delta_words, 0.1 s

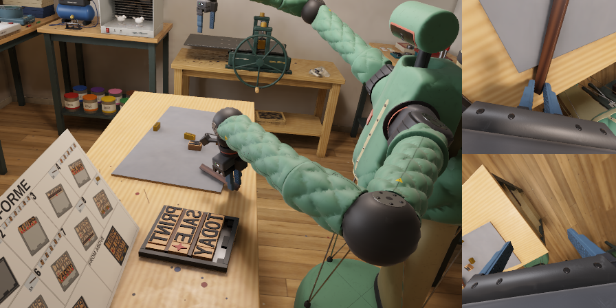R -84 353 1814, 0 100 0, 39 0 92, 110. L 61 621 956, 15 98 16, 67 -22 71, 19. Base. Camera 652, 4 48 88, 100 -8 0

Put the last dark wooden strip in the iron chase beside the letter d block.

R right 0 L left 3 near 3 tipaway 10 tipright 9 close 5
